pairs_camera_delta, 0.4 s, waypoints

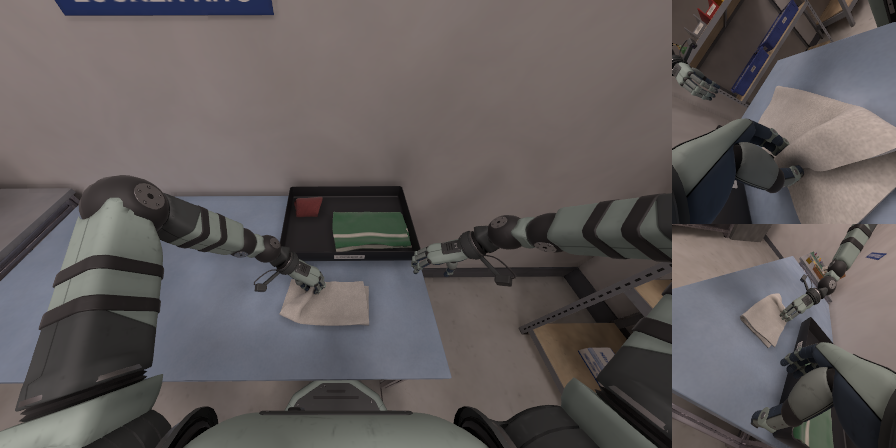R 254 126 596, 0 64 77, -99 -13 11, 66, tips 12 0 104, 18 79 106, 3 79 105, -10 79 102. L -74 198 679, 6 65 76, -97 -13 19, 16, tips 13 -25 104, 18 -53 105, 3 -54 105, -10 -49 102. Base. Head 0 50. Camera 1467, 0 -64 -77

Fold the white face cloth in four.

R: grip=+1 thumb thumb_x=+0 thumb_y=-1 thumb_z=+0 index index_x=+0 index_y=+1 index_z=-1 middle middle_x=+1 middle_y=+0 middle_z=+0 | L: position x=+2 y=+2 z=+4 rotation rx=-0.1 ry=-0.8 rz=+1.0 grip=+1 thumb thumb_x=+0 thumb_y=+0 thumb_z=+0 index index_x=+0 index_y=+0 index_z=+0 middle middle_x=+0 middle_y=+0 middle_z=+0 ring ring_x=+0 ring_y=+1 ring_z=+0 | base forward=+0 left=+0 turn_left=+0.0
